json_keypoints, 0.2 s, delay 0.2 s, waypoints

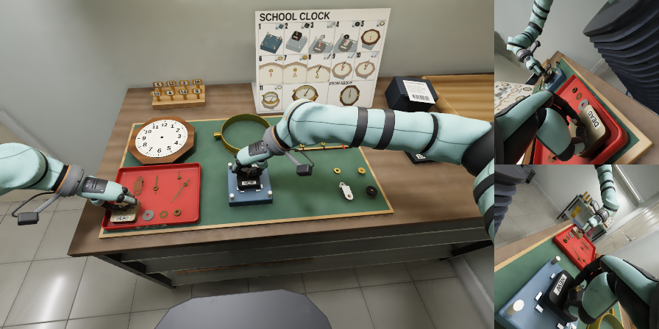R 440 -36 68, 4 8 -100, 5 100 8, 0, tips 15 29 90, 16 44 92, 5 37 53. L 390 258 33, -1 -8 -100, -4 100 -8, 2, tips 14 -27 91, 16 -46 93, 6 -37 55. Base. Head -5 46. Camera 147 -6 521, 58 -6 -81, -8 -100 1
{"right": {"points": [435.1, -45.8, 187.9, 439.8, -46.2, 67.5, 440.8, -26.3, 69.2], "thumb": [15.0, 28.7, 90.3], "index": [16.4, 44.3, 91.9], "middle": [5.2, 37.3, 52.9]}, "left": {"points": [390.6, 267.7, 152.3, 389.1, 268.9, 31.8, 389.9, 247.0, 33.6], "thumb": [14.4, -26.9, 90.5], "index": [15.6, -46.0, 92.5], "middle": [5.9, -36.9, 55.1]}, "base": [0.0, 0.0, 0.000], "head": [-0.086, 0.802]}

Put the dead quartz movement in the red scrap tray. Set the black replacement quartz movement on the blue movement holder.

{"right": {"points": [435.1, -45.7, 188.0, 439.8, -46.1, 67.7, 440.7, -26.2, 69.3], "thumb": [15.6, 33.2, 88.5], "index": [16.6, 40.2, 88.9], "middle": [5.1, 37.3, 52.9]}, "left": {"points": [391.4, 265.0, 169.4, 389.5, 274.7, 48.3, 391.3, 236.5, 51.3], "thumb": [13.4, -15.5, 91.5], "index": [13.2, -61.0, 91.6], "middle": [5.9, -36.9, 60.1]}, "base": [0.0, 0.4, 0.000]}
